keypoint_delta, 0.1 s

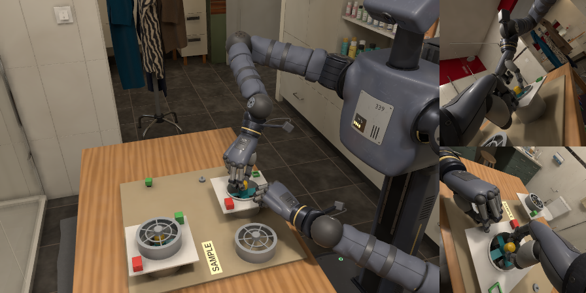R 56 656 873, 0 100 0, -59 0 -81, 16, tips 15 32 124, 24 64 125, 6 63 125, -10 41 57, -22 41 51. L 104 671 816, -51 64 57, 43 77 -47, 0, tips 21 -44 80, 18 -42 122, 6 -44 74, -10 -40 66, -22 -39 60. Base. Camera 757, -1 52 85, 100 2 0

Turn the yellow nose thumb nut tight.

R499500497497500482503500521t503520493i498490497m500492497r499501499l500500500 L500502499500501500500501500t500500500i501506497m500500501r500500499l500500500 B500500500
